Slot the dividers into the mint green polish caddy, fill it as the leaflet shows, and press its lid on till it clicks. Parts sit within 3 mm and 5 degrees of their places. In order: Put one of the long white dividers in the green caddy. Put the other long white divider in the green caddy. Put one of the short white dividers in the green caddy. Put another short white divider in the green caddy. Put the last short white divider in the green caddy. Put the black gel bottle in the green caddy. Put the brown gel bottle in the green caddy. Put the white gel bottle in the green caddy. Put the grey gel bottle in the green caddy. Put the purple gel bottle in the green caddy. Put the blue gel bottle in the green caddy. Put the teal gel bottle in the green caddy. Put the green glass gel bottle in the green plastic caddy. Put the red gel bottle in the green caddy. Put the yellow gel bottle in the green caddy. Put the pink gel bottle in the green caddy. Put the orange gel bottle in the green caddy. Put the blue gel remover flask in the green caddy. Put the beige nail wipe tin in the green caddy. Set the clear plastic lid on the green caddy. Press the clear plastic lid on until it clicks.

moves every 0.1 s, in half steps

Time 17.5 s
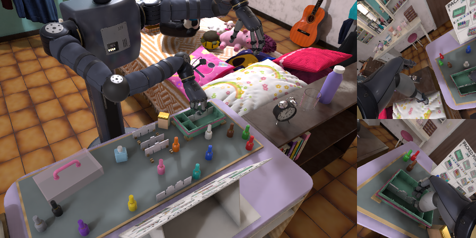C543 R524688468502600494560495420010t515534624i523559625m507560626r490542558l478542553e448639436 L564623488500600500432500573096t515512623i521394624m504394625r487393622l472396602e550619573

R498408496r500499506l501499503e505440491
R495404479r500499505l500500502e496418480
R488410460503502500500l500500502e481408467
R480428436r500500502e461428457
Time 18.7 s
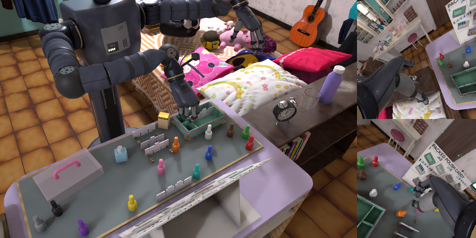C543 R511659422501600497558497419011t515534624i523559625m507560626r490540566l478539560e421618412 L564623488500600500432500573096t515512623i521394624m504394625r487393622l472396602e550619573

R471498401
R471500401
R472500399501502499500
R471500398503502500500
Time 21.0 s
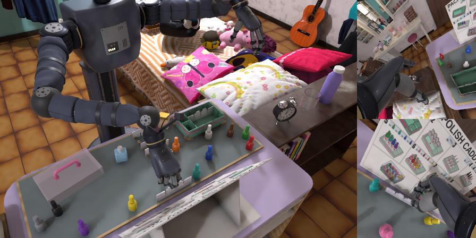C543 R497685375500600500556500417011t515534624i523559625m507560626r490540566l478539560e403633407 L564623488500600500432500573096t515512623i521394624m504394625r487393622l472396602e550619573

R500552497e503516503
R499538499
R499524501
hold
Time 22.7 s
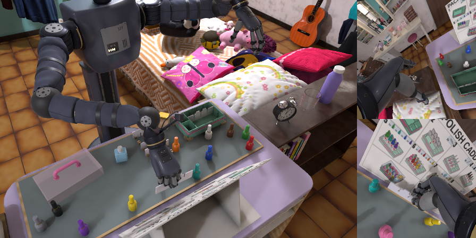C543 R497682375500600499556500417000t515539624i524554625m506553625r490540563l479539557e403632407 L564623488500600500432500573096t515512623i521394624m504394625r487393622l472396602e550619573

R502408507t501508498r500500497e497458497
R512426535499500499500i499495499r500500497l500500498e507460498
R523452564r500500497l500500498
R531480585
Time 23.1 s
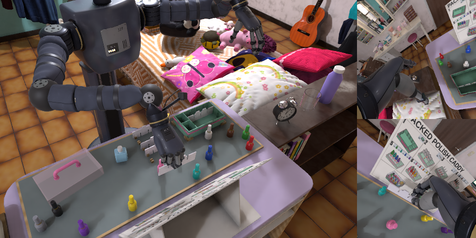C543 R501668384501600499555498417000t515539624i523553626m507553625r490540559l479539554e404625406 L564623488500600500432500573096t515512623i521394624m504394625r487393622l472396602e550620573

R534492590499500499500r500501497l500501498
R533502595
R533500595
R535500593500500500500r500501499l500501499e551496519
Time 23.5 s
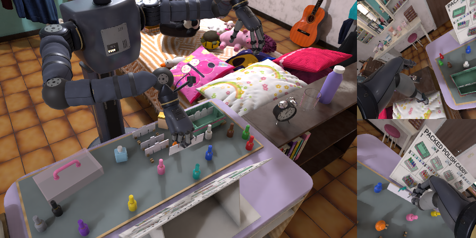C543 R508668405502600498556497417000t515539624i524553626m507553625r490541557l479540552e413625409 L564623488500600500432500573096t515512623i521394624m504394625r487393622l472396602e550619573

R535500593e549494520
R535500593499500499500e554496524
R533500595r499501499l500501499e560498529
R533498592
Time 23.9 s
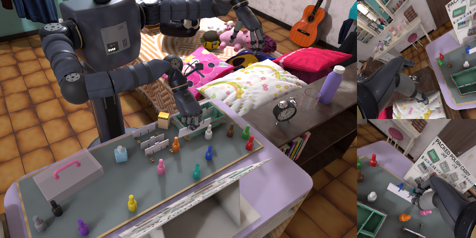C543 R516668425502600497555496417000t515539624i524553626m507553625r490542556l478542551e425624414 L564623488500600500432500573096t515512623i521394624m504394625r487393622l472396602e550619573

R533500592499500499500
R535500593
R533500595
R535502593499502499500e559498551
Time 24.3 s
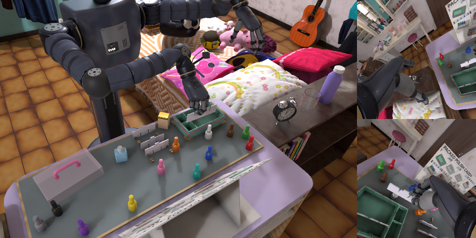C543 R523668446503600496555495417000t515539624i524553626m507553625r490542556l478542551e438625423 L564623488500600500432500573096t515512623i521394624m504394625r487393622l472396602e550619573

R532508590e557500554
R527530578e547514550
R520552561499500499500e535528542
R513560533e520530526
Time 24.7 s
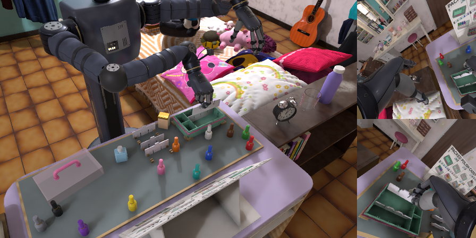C543 R529676461504600495555493416000t515539624i524553626m507553625r490542556l478542551e449628434 L564623488500600500432500573096t515512623i521394624m504394625r487393622l472396602e550618574

R505554510
R499532499
hold
hold
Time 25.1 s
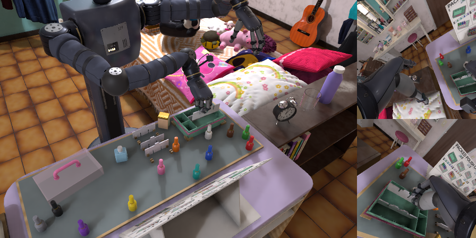C543 R529682461504600495555493416000t515539624i524553626m507553625r490542556l478542551e449632435 L564623488500600500432500573096t515512623i521394624m504394625r487393622l472396602e550619573

hold
hold
hold
hold
hold
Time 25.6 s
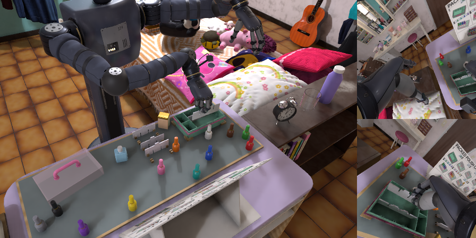C543 R529682462504600495555493416000t515539624i524553626m507553625r490542556l478542551e449632435 L564623488500600500432500573096t515512623i521394624m504394625r487393622l472396602e550619573

R501500499499498499500
R503500497499496499500
R500500497
R499500499501498499500
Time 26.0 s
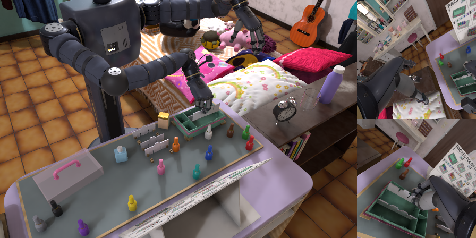C543 R529682461505600494556493418000t515539624i524553626m507553625r490542556l478542551e449631435 L564623488500600500432500573096t515512623i521394624m504394625r487393622l472396602e550619573

hold
hold
hold
R501502501499500501500
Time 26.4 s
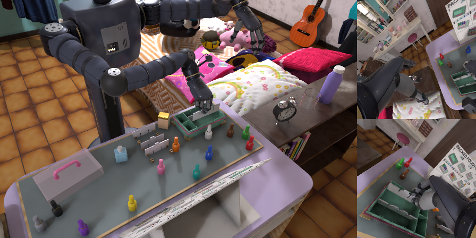C543 R529682461505600495556493418000t515539624i524553626m507553625r490542556l478542551e448632434 L564623488500600500432500573096t515512623i521394624m504394625r487393622l472396602e550619573

R503506503497500503500
R500506503
R499506501499500501500
R501504501
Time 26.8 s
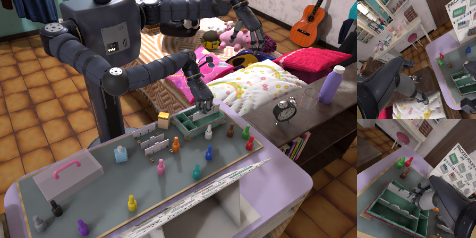C543 R530683462503600493556493418000t515539624i524553626m507553625r490542556l478542551e449632435 L564623488500600500432500573096t515512623i521394624m504394625r487393622l472396602e550619573

R504504501i499495498m499497499r500501500
R501504501504500496500
R497508500507500493500
R494510497505500491500
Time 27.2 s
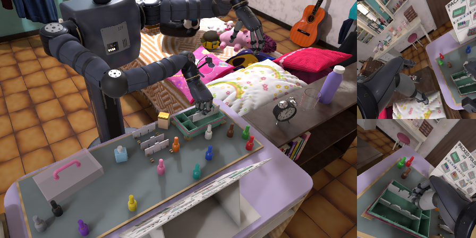C543 R530684462506600496556493418000t515539624i524553625m506553625r490543556l478542551e448633435 L564623488500600500432500573096t515512623i521394624m504394625r487393622l472396602e550619573

R496510496504500493500
R499506499
hold
hold
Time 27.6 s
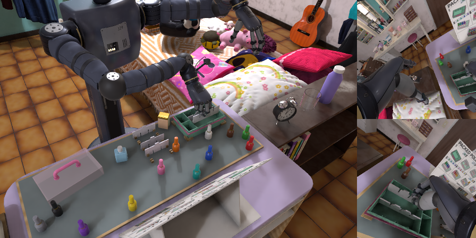C543 R529686461509600497556493417000t515539624i524553625m506553626r490543556l478542551e447635433 L564623488500600500432500573096t515512623i521394624m504394625r487393622l472396602e550619573

R500492500
R500484500
R500486500
hold
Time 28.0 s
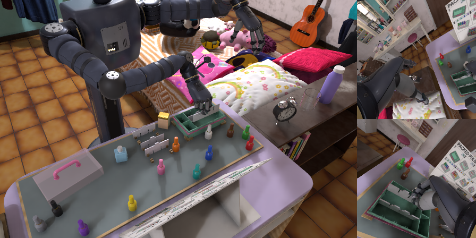C543 R529683461509600497556493417000t515539624i524553625m506554626r490543556l478542551e447634433 L564623488500600500432500573096t515512623i521394624m504394625r487393622l472396602e550619573

hold
hold
R499496499501500501500
R499494499
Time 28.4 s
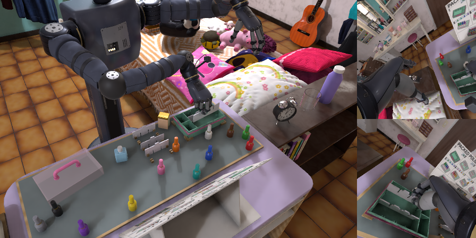C543 R529683461509600498556493417000t515539624i524553625m506554626r490543556l478542551e447634433 L564623488500600500432500573096t515512623i521394624m504394625r487393622l472396602e550619573

hold
hold
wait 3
R500496500493504507500
R501492501489506512500
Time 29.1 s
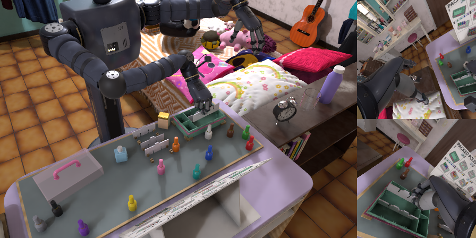C543 R529682461506600496555493417000t515539624i524553625m506554626r490543556l478542551e448633434 L564623488500600500432500573096t515512623i521394624m504394625r487393622l472396602e550619573

R502494504492506509500
hold
hold
hold
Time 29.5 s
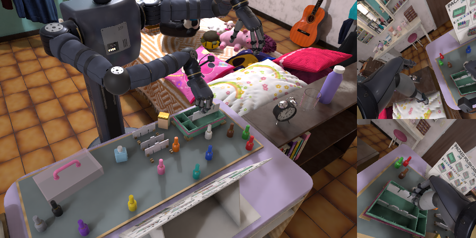C543 R529682461502600492553492416000t515539624i524553625m506554626r490543556l478542551e450632437 L564623488500600500432500573096t515512623i521394624m504394625r487393622l472396602e550619573

hold
hold
hold
R500502500499498501500
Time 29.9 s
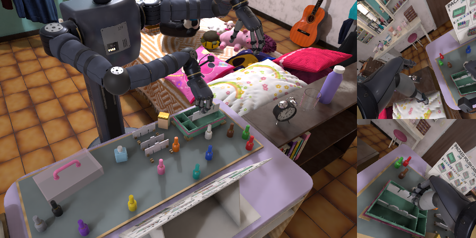C543 R529682461502600492553492416000t515539624i524553625m506554626r490543556l478542551e450632437 L564623488500600500432500573096t515512623i521394624m504394625r487393622l472396602e550619573

R503504500497498503500
R503504500497500503500
R500504500
R501504501e503494503
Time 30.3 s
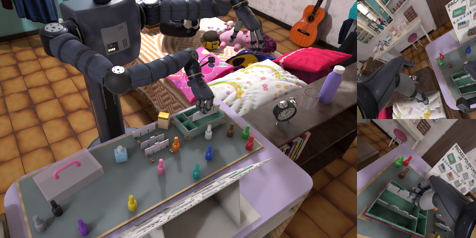C543 R530683461500600491554492416000t515539624i524553625m506554626r490543556l478542551e451632438 L564623488500600500432500573096t515512623i521394624m504394625r487393622l472396602e550619573

R503504503
R501504501503500497500
R496508499505500494500
R494510497505500491500
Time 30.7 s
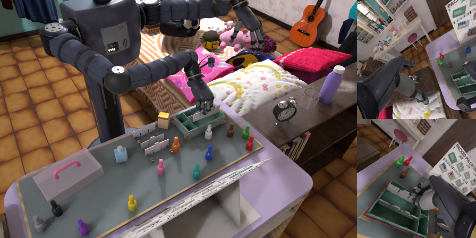C543 R530684461502600492554492416000t515539624i524553625m506554626r490543556l478542551e450632437 L564623488500600500432500573096t515512623i521394624m504394625r487393622l472396602e550619573

R494510497504500493500
R496506499
R499502499501500499500
hold
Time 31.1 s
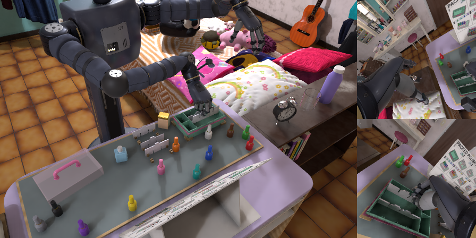C543 R529685461506600495554492416000t515539624i524553625m506554626r490543556l478542551e449634435 L564623488500600500432500573096t515512623i521394624m504394625r487393622l472396602e550619573

hold
hold
R499514499
R499528499
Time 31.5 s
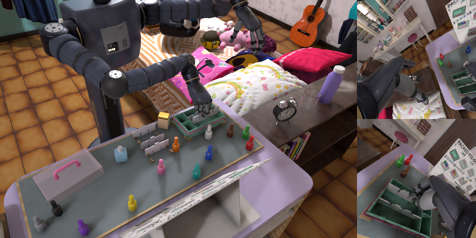C543 R529688461506600495554492416000t515539624i524553625m506554626r490543556l478542551e449634435 L564623488500600500432500573096t515512623i521394624m504394625r487393622l472396602e550619573

R500532500e496530504
R500528500e495538506
R500522500
R499514499
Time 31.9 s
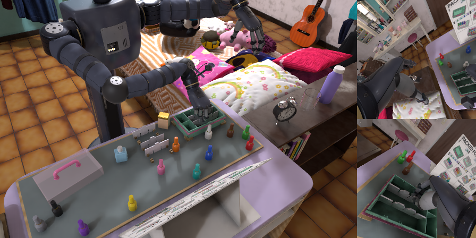C543 R529693461506600495553492416000t515539624i524553625m506554626r490543556l478542551e448641436 L564623488500600500432500573096t515512623i521394624m504394625r487393622l472396602e550619573

R500506500
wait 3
Rt500504499i499497499m500498499
R500498500t501500500i500501500m500499500
Rt500498500i500502500m500502500
Rt500497500i500503500m500503500
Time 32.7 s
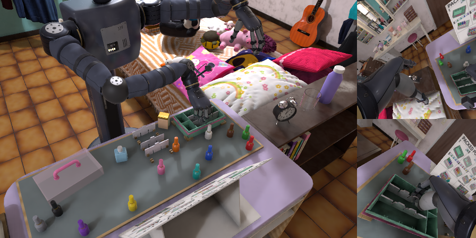C543 R529693461506600495554492416002t515537624i524555625m506555626r490543556l478542551e448641436 L564623488500600500432500573096t515512623i521394624m504394625r487393622l472396602e550619573

Rt500496500i500504500m500504500
R499496501i500505500m500505500
R499476501r500499502l500499501
R497454497r500498506l501498505
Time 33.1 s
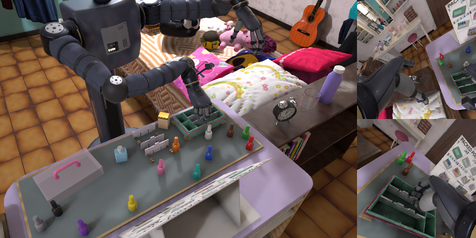C543 R529690461506600495554492416011t515534625i523559625m506560626r490542557l478541551e448640436 L564623488500600500432500573096t515512623i521394624m504394625r487393622l472396602e550619573

R481440483501500501500r500499505l500498504
R462436468r500497504l501499506
R441452452503500503500r500498504e452472443
R426474439l501499504
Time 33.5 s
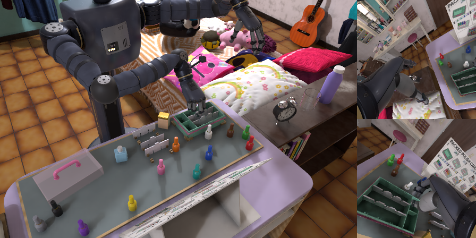C543 R519678453505600496554494416011t515534625i524560625m506560626r490539563l479540558e442634427 L564623488500600500432500573096t515512623i521394624m504394625r487393622l472396602e550619573

R420488433502500504500l500500502
R420494433503500506500r500501501l500500501
R420498433r500501501e412494445
R419500435503498503500r500501501e407494451
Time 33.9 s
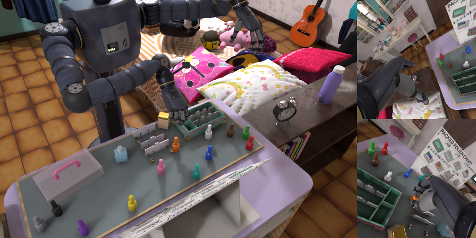C543 R502677438503600498554496416011t515534625i524560625m506560626r490540565l478539559e423633414 L564623488500600500432500573096t515512623i521394624m504394625r487393622l472396602e550619573

R419502435504498504500e401496457
R422504435503500506500e405494465
R430508443502500504500
R444512455
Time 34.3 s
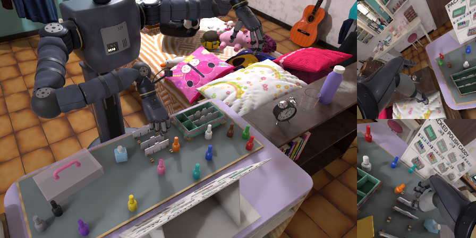C543 R485679425501600500555499416011t515534625i524560625m506560626r490540566l478539559e403633407 L564623488500600500432500573096t515512623i521394624m504394625r487393622l472396602e550619573

R469508475501500501500
R491502492
hold
hold
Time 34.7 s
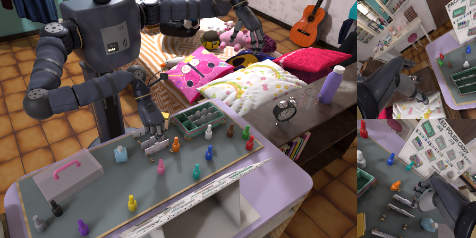C543 R483679423500600500555500416011t515534625i524560625m506560626r490540566l478539559e397633406 L564623488500600500432500573096t515512623i521394624m504394625r487393622l472396602e550619573

hold
hold
hold
hold
hold
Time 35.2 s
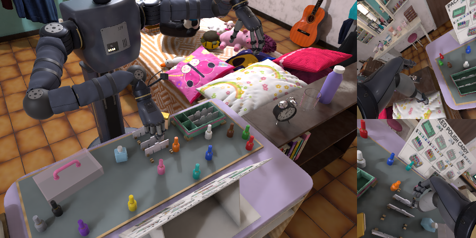C543 R483679423500600500555500416011t515534625i524560625m506560626r490540566l478539559e397633406 L564623488500600500432500573096t515512623i521394624m504394625r487393622l472396602e550619573

R501526499
R500550497500498500500
R499558499
R499552499
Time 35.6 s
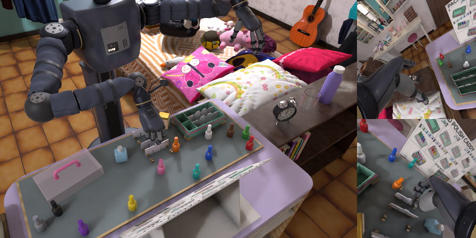C543 R483688423500600500555500417011t515534625i524560625m506560626r490540566l478539559e397638406 L564623488500600500432500573096t515512623i521394624m504394625r487393622l472396602e550619573

R500540500e500514503
R500524500
R500510500
R499504501
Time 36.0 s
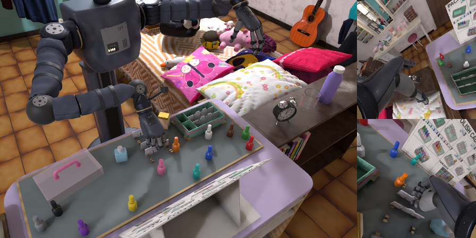C543 R483694423500600500555500417011t515534625i524560625m506560626r490540566l478539559e397640407 L564623488500600500432500573096t515512623i521394624m504394625r487393622l472396602e550619573

hold
hold
Rt500505500i500496500m500495500
Ri500495500m500494500
Rt500506500i500495500m500494500
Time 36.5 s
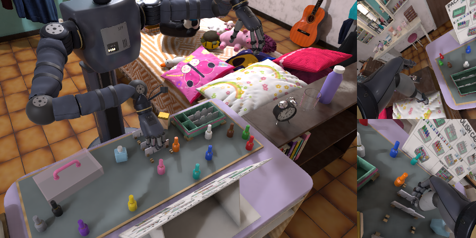C543 R483694423500600500555500417005t515537625i524557626m506557626r490540566l478539559e397640407 L564623488500600500432500573096t515512623i521394624m504394625r487393622l472396602e550619573

Rt500505500i500494500m500494499
R500496500t500503500i500497500m500498499
R500484500t501505498i499498499m500497498
R500470500500498500500t501510496i499497498m500496497r500500497l501500497
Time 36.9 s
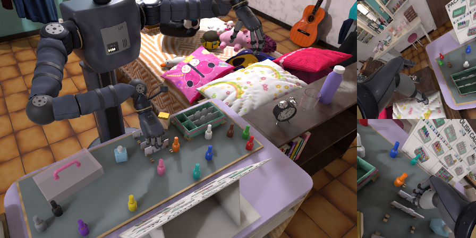C543 R483693423500600500555500417000t515539625i524554626m506554626r490540566l478539559e397639407 L564623488500600500432500573096t515512623i521394624m504394625r487393622l472396602e550619573

R504454504500488500500
R510444509500478500500t501510497i499495498m500494498r500500497
R521444519499470499500r500500497l501500498
R530454527499466499500l501501498e513470498
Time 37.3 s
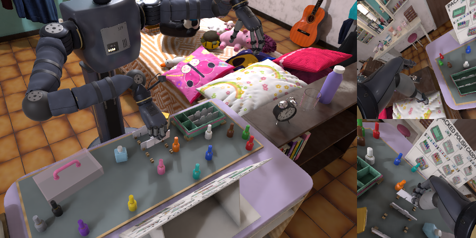C543 R485682425501600500567499426000t515540624i524554625m507553626r490540562l479539556e396634406 L564623488500600500432500573096t515512623i521394624m504394625r487393622l472396602e550619573

R539464535499466499500
R545474540500466500500r500501497l500500498
R546482542500464500500
R546484542499464499500r500501497l500500498
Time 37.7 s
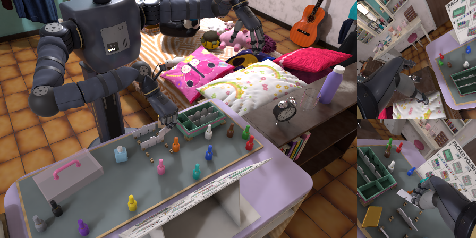C543 R495675433501600499584499446000t515540625i523554625m507553626r490541559l479540554e403631406 L564623488500600500432500573096t515512623i521394624m504394625r487393622l472396602e550619573

R546490544500464497500
R546494544500466497500
R548496543500466497500r500501499l500501499e534494510
R548498543500464497500
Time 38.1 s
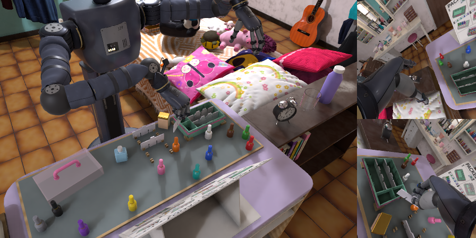C543 R504674442502600499594498467000t515540625i523554625m507553626r490541557l479540552e411630408 L564623488500600500432500573096t515512623i521394624m504394625r487393622l472396602e550619573

R548500543501464499500
R548500543501466499500r499501499l500501499
R548498543500466497500
R548500543500464497500
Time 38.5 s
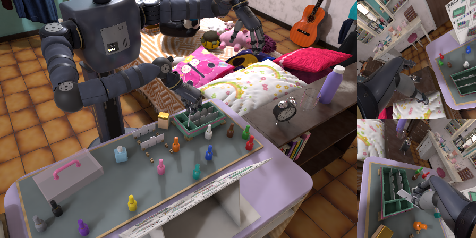C543 R516674453503600500600497497000t515540625i523554625m507553626r490542556l478542551e420630412 L564623488500600500432500573096t515512623i521394624m504394625r487393622l472396602e550619573

R548500543500464497500
R548502543500466497500
R546504544501466499500
R546506544501464499500
